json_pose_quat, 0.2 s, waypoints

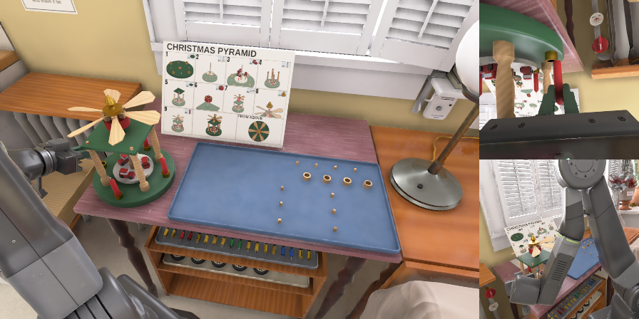R 334 380 92, 89 8 -45, -10 99 -2, 13. Base. Camera 61 -282 643, 60 38 -70, 54 -84 1
{"arm": {"position": [0.334, 0.380, 0.092], "rotation": [0.526, -0.048, 0.849, 0.017], "gripper": 0.013}, "base": [0.000, 0.000, 0.000]}

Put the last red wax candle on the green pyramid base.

{"arm": {"position": [0.337, 0.372, 0.087], "rotation": [0.525, -0.057, 0.849, 0.025], "gripper": 0.010}}
